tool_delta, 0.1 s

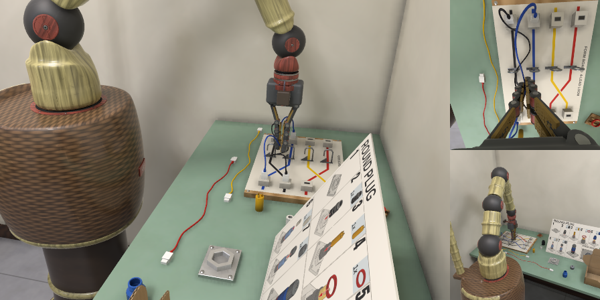R 156 453 949, 0 100 0, 97 0 -23, 2. Camera 531, 0 45 89, 100 0 0

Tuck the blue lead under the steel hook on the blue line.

R500500526500500500498
